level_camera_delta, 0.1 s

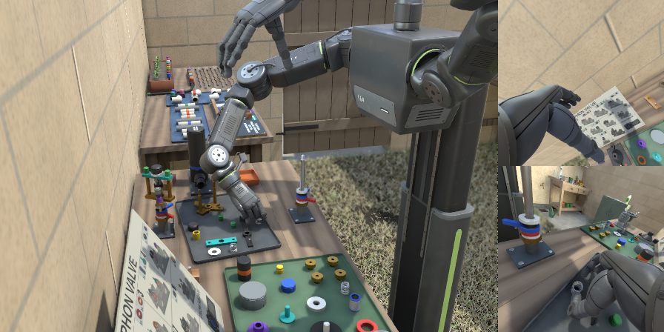R 9 646 1112, 32 92 20, 53 0 -85, 18, tips 13 18 91, 14 61 92, 5 37 62, -8 34 55, -18 32 50. L 8 139 683, 0 100 0, 96 0 28, 81, tips 13 10 103, 18 -89 104, 3 -90 105, -11 -90 102, -24 -88 86. Base. Camera 1522, -1 40 91, 100 3 0

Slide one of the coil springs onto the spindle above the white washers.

R502516500500500500501i500498500m500500500l500500500 L500500500 B500500500
